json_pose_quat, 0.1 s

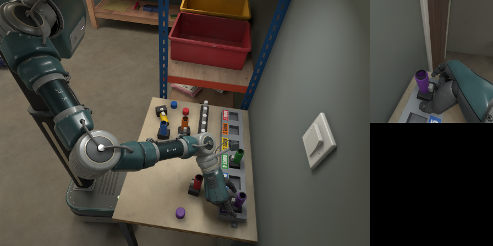R 646 -373 65, 63 -7 -77, -11 -99 0, 45, tips 15 6 124, 15 90 125, 6 43 72, -10 41 62, -22 39 56. Base. Camera 442 -678 786, 4 66 -75, 100 2 7
{"arm": {"position": [0.646, -0.373, 0.065], "rotation": [0.016, 0.940, -0.052, 0.336], "gripper": 0.045, "thumb": [0.015, 0.006, 0.124], "index": [0.015, 0.090, 0.125], "middle": [0.006, 0.043, 0.072], "ring": [-0.010, 0.041, 0.062], "little": [-0.022, 0.039, 0.056]}, "base": [0.000, 0.000, 0.000]}

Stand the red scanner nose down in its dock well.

{"arm": {"position": [0.643, -0.373, 0.082], "rotation": [0.022, 0.943, -0.041, 0.328], "gripper": 0.042, "thumb": [0.015, 0.008, 0.124], "index": [0.015, 0.086, 0.126], "middle": [0.006, 0.043, 0.073], "ring": [-0.010, 0.041, 0.064], "little": [-0.021, 0.039, 0.058]}}
